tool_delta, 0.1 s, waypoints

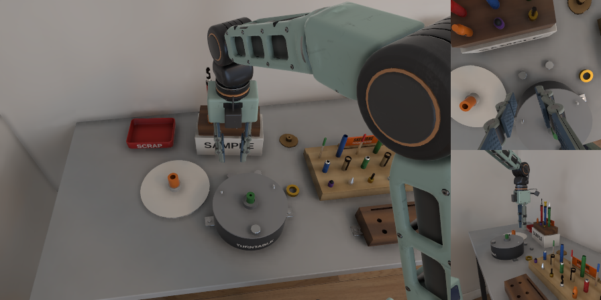R 6 571 485, 0 100 -1, 100 0 1, 36. Base. Camera 695, -1 76 65, 100 2 0

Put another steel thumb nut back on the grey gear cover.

R520500530500501452500 B500500500
